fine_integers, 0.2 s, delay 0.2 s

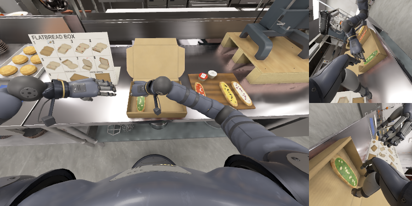R 495 46 65, 56 -2 -83, 6 100 1, 46, tips 15 5 124, 15 89 125, 6 43 74, -10 40 66, -21 39 59. L 429 216 146, 44 -11 -89, -12 98 -17, 96, tips 15 12 123, 21 -101 126, 4 -106 126, -13 -107 121, -28 -104 102. Base. Head -4 57. Camera 120 -4 538, 54 -4 -84, -7 -100 0
49463,4603,6539,745,25505,-121,4644,1500,458,12421,1520,8878,12529,611,4327,7437,-986,3988,6584,-2140,3922,5921,42862,21600,14594,-2150,26789,-2000,9600,1549,1179,12318,2094,-10147,12556,366,-10585,12554,-1271,-10700,12115,-2812,-10433,10225,0,0,0,-711,9944

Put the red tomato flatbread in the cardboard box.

49699,-2426,8251,754,25519,-132,4639,1468,460,12423,1535,8905,12534,613,4315,7441,-992,3985,6566,-2083,3851,5854,42871,21577,14596,-2149,26790,-1992,9600,1539,1180,12334,2103,-10507,12466,363,-10599,12553,-1267,-10661,12124,-2855,-10479,10248,-2,0,4,-705,9943
